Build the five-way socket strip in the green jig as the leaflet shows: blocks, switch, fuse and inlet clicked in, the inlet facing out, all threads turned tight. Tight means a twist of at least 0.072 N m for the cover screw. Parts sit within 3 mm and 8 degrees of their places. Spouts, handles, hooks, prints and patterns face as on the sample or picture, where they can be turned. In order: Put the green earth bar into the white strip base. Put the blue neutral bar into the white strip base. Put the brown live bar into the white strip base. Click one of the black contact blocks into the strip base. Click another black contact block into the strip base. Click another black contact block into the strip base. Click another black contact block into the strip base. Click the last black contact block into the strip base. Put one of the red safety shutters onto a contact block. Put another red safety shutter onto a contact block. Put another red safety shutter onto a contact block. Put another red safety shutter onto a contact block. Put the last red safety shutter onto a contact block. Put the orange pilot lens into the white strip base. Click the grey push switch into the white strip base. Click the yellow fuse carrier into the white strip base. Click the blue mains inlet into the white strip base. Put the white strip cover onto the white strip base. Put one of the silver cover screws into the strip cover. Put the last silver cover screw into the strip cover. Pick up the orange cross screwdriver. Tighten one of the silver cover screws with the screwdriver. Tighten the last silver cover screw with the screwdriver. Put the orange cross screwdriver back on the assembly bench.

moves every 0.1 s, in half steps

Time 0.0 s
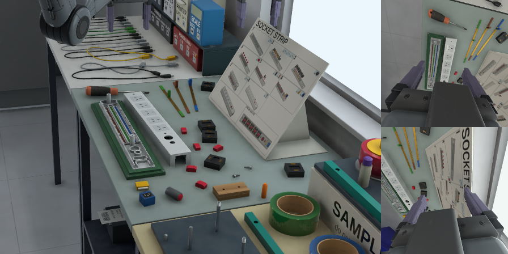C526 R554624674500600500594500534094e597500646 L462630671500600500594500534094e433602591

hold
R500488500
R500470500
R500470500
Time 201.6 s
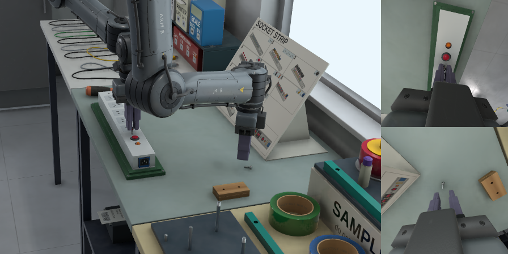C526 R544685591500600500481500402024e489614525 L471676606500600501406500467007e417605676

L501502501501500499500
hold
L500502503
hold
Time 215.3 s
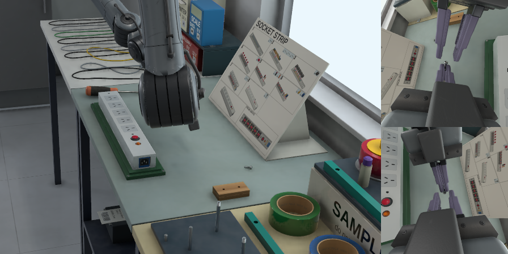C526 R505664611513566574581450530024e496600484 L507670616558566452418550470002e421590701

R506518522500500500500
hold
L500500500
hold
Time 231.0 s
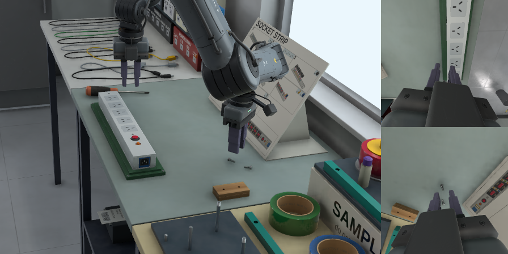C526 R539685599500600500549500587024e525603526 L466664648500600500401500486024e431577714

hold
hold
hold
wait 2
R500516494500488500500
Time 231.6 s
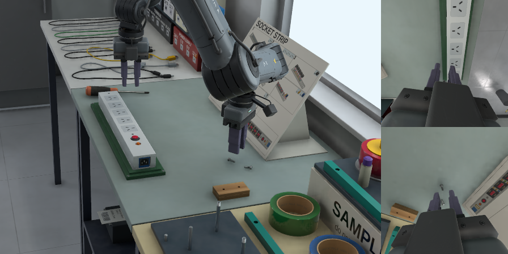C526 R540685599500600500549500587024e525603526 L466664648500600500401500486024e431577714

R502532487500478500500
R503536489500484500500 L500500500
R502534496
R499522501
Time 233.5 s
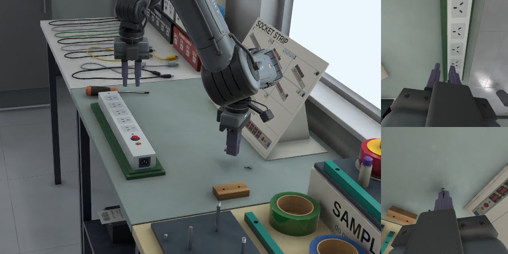C526 R537687598501600506543494590002e524603519 L467664648500600500401500486024e431577714

R447456515551538497500 L550496442479500476500
R450464513551536500500 L553494434475500472500e456482504
R460470512542528502500 L553490442472500469500e445484498
R467476514538522504500 L555488451472498466500e444492491
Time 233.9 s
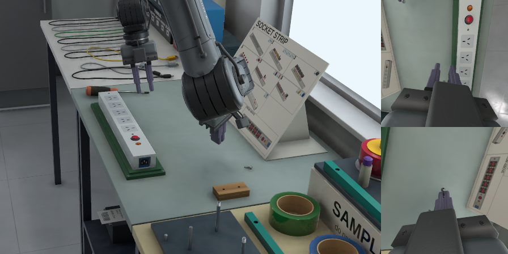C526 R526679601507591541565465567002e515601496 L479662634523595480403520484024e423575714

R462476512539524505500 L558490448470498463500e457504485
R453470510549528507500 L574488426460500452500
R447464512555530510500 L587486412455500446500
R451466508543524510500 L590500412466498458500
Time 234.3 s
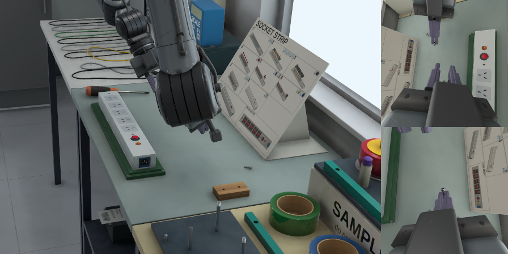C526 R517673603511574566578452541002e504598483 L493660621549577458413542476024e416580709

R461474505527514506500 L584516420479498473500
R481486503513506502500 L564526440
R493496501 L539530465
L518518487499500499500
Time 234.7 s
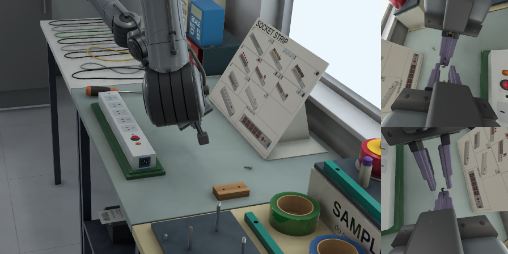C526 R512669604514566574581450529002e498597480 L508666607558566452418550471024e422593697

hold
hold
hold
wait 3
L504502496
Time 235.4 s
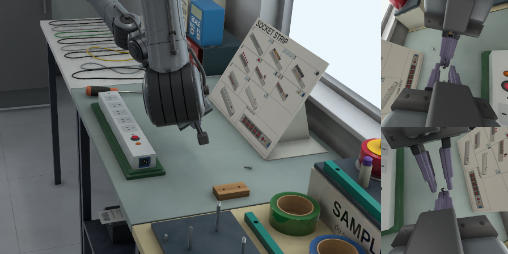C526 R512669604514566574581450530002e498597480 L508666607558566452419550471024e422594697

L508502491500500500476
hold
hold
hold
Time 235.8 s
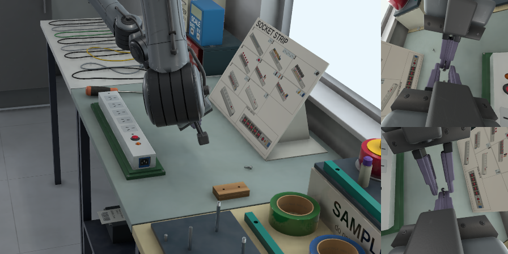C526 R512669604514566574581450530002e498597480 L509666606558566452419550471024e423595696

hold
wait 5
R500500500500500500512
hold
hold
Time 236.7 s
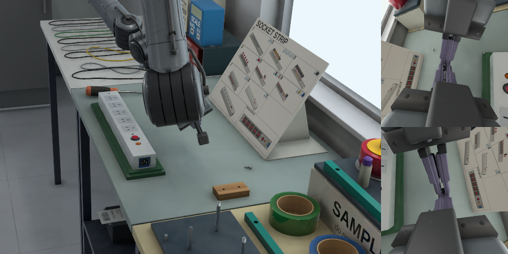C526 R512669604514566574581450530002e498597480 L509666606558566452419550471007e423595696

hold
hold
hold
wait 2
R514494482498502504510 L473488508501500501500
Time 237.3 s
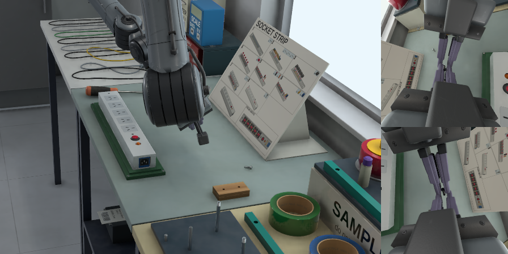C526 R512669604514566574581450530014e498597480 L509666606558566452419550471007e423595696

R529490466495508510500 L441482515505498509500
R533500471484522525500 L422498508518494529500
R529512482474538540500 L416518499531490550500
R530514489469546544500 L415526495539486559500
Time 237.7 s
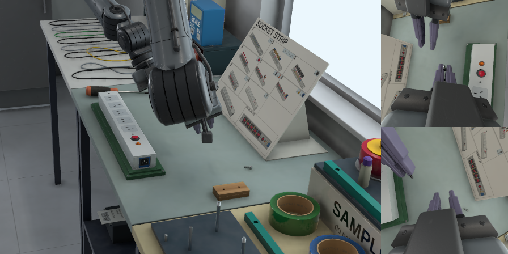C526 R518669598512576564593469520024e501596479 L493666608544582463411536472007e418592697

R526516487466548543500 L415528495542484559500
R522516486465552539500 L418528495542484556500
R522514489465554533500 L425526497540486550500
R522514489466556531500 L444528497528492534500
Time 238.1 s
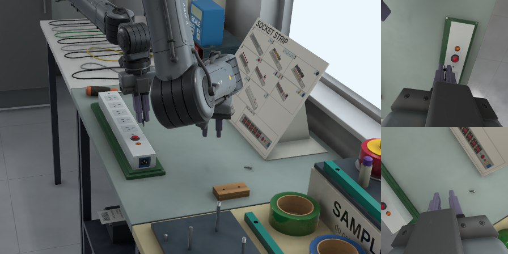C526 R523673595507592538599498485024e501603491 L476672607508600494406505468007e415602680

R522512489464558526500 L465530497515496516500
R520510493466554519500 L487520501505498506500
R517510495468548515500 L494506500
R515512492474550513500e423524630 L497500497
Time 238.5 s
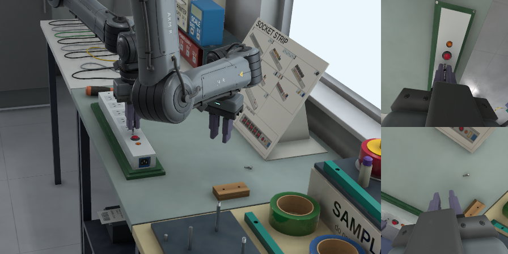C526 R529675593503599511584504447024e491613517 L471676606500600500406500466007e416604676

R517514495480560510500e434508583
R519516491485568508500e470500535
R526512493493570504500
R529512496497572500500
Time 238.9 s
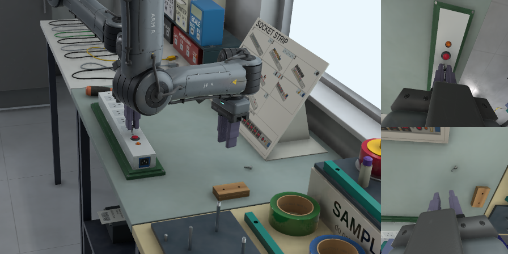C526 R533678592499600500549501413024e483614528 L471676606500600500406500466007e416604676

R527512500499572499500
R527514497500570500500
R530516497501566499500
R527520497501554499500
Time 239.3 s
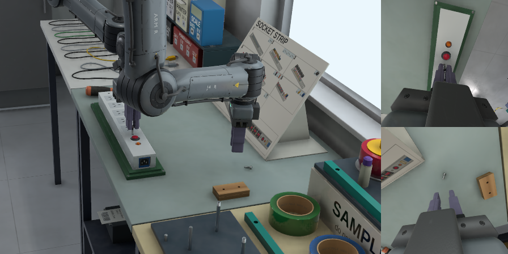C526 R539680591499600500503500400024e485614526 L471676606500600500406500466007e416604676

R521526497500532500500
R516524499500514500500
R507512499
hold
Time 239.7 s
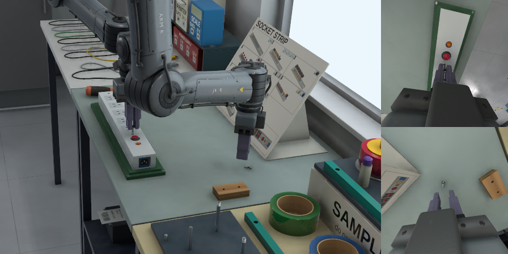C526 R543685591499600500481500402024e488614526 L471676606500600500406500466007e416604676

R499500501
hold
L500502500
L500504500
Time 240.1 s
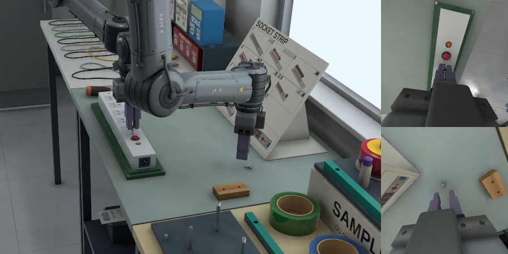C526 R543685591500600500481500402024e488614526 L471676606500600500406500466007e416604676

L500506500
L500506500
L500506500
L500508500
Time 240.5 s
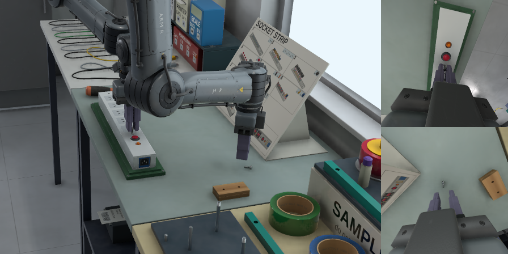C526 R543685591500600500481500402024e488614526 L471677606500600500406500466007e417604676

L500510500
L501510499
L501510499
L500508500
